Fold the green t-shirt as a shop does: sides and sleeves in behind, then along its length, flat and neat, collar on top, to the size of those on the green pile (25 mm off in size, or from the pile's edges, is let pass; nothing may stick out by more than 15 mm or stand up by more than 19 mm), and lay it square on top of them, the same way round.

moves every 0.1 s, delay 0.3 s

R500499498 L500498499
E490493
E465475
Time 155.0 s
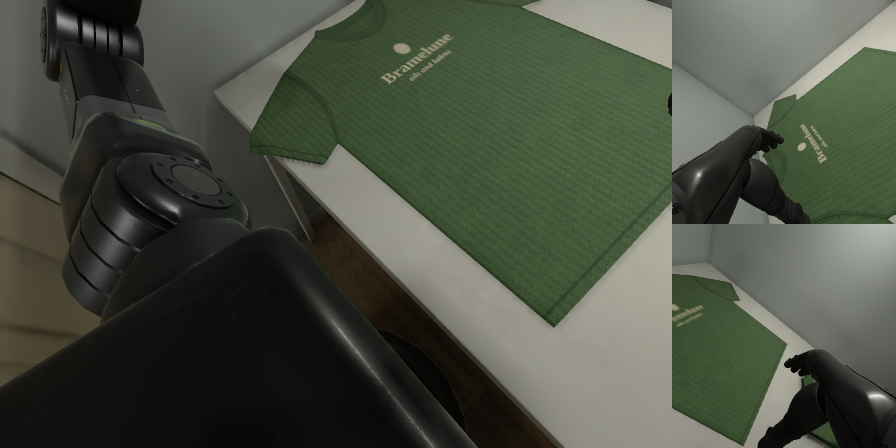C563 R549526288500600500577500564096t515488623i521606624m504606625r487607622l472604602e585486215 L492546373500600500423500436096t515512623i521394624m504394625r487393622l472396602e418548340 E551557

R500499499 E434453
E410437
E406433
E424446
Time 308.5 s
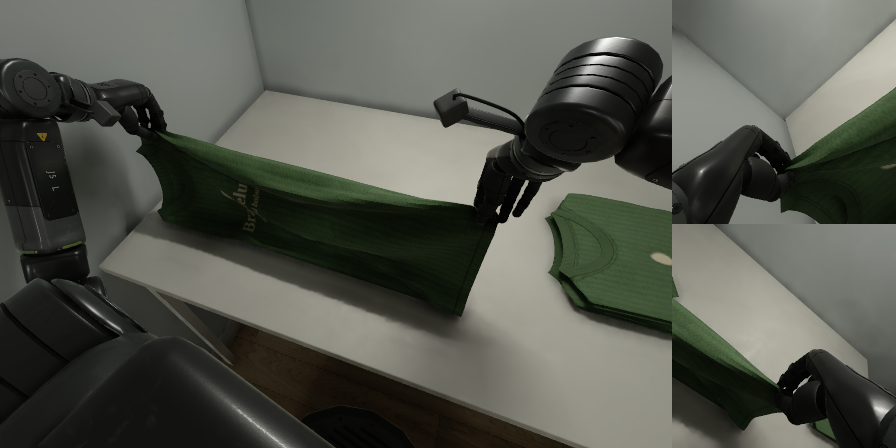C552 R552585324493598481533520592001t516542623i521558626m504558625r487552622l473554609e608538259 L412585378499596526467525409002t516462624i521445626m504446626r488451622l473450609e402601294 E531549

R507506515e495501505 L506504515498499501500
R506506515 L507505516498500501500
R506505515 L507505516498500501500
R506506515501500500500 L506505515498500501500
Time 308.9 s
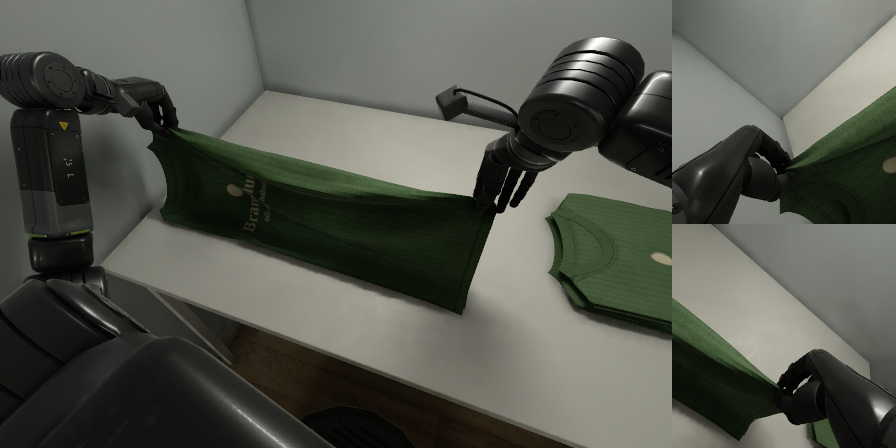C552 R554588331493598481533520592001t516542623i521558626m504558625r487552622l473554609e606540261 L414588385498597523466521408002t516462624i521445626m504446626r488451622l473450609e402598297 E531549

R507506515 L507504515498500501500
R507506514 L507505515498500501500
R506506514501500500500 L506505515498500501500
R506507514 L506506515498500501500
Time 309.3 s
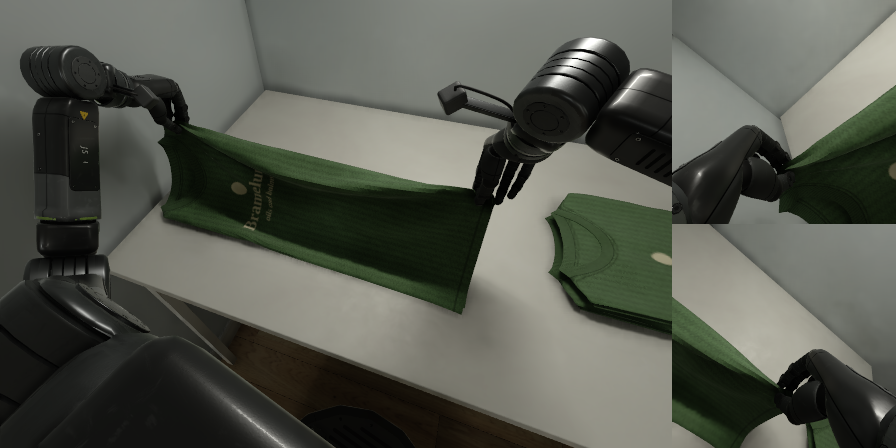C552 R556590337493598481533520592001t516542623i521558626m504558625r487552622l473554609e604542263 L416590392497598520466517407002t516462624i521445626m504446626r488451622l473450609e403595301 E531549

R506507514501500499500 L506506514498500501500
R506507513 L506506514498500501500
R505507513502500500500 L506507514497500501500
R505508513502500500500 L506507513
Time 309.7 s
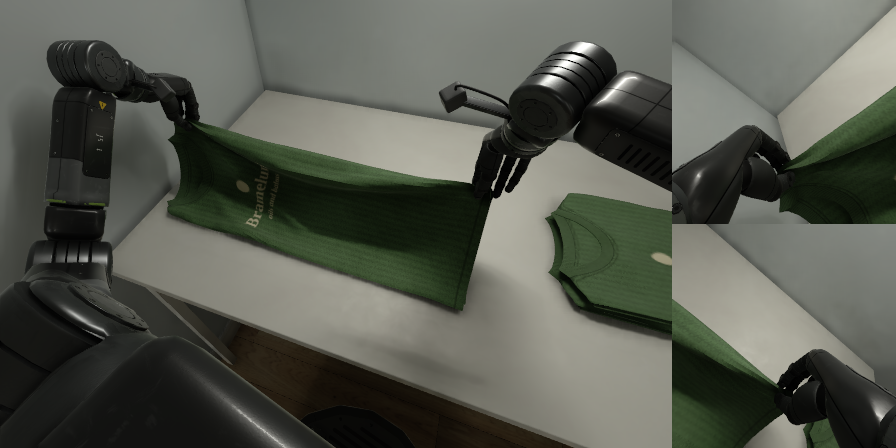C552 R559594344494598482533519593001t516542623i521558626m504558625r487552622l473554609e601544265 L419593398495599516466514407002t516462624i521445626m504446626r488451622l473450609e403592306 E531549

R506509512 L506508513498500501500
R506510512 L506509513498500501500
R505510512501500500500 L505509513498500501500
R505510512 L505509513498500501500
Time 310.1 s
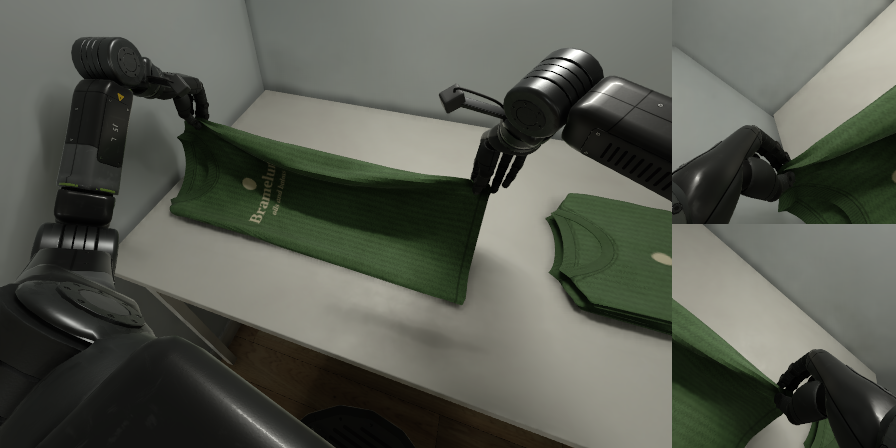C552 R561597350494598483533518593001t516542623i521558626m504558625r487552622l473554609e599546267 L421597404494599512466510407002t516462624i521445626m504446626r488451622l473450609e405589310 E531549

R505510512502500499500e491503506 L505510512498500501500
R505509510 L505509510498500501500
R504508507 L504507508498500501500
R503506505 L503504505
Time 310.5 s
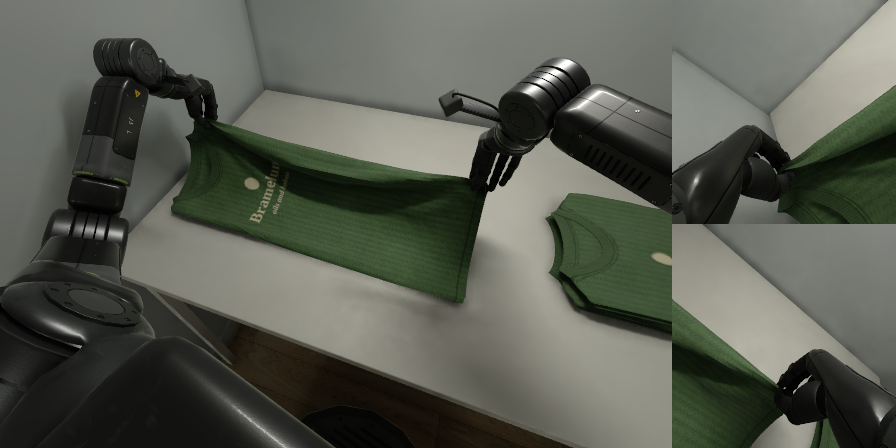C552 R563602355494599484533517593001t516542623i521558626m504558625r487552622l473554609e595549270 L423602410493599509466506406002t516462624i521445626m504446625r488451622l473450609e409587314 E531549

R502504503 L503503503
R501501501501501500500 L502501501
hold
L500498499
